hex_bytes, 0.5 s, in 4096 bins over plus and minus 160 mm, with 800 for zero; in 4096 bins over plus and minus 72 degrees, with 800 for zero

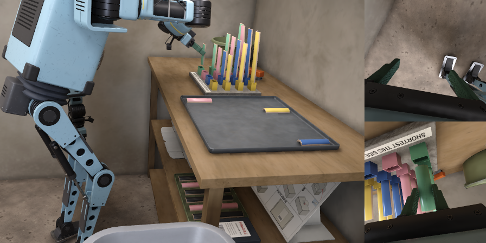R 117 330 1632, 80 58 13, -13 -4 99, 31. L -500 909 1694, 1 100 0, 61 0 -80, 110. Base. Camera 1287, 3 39 92, 100 -7 0

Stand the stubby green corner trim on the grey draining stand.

82A8567FD7E98017ADFE7800800800800800800000800800800
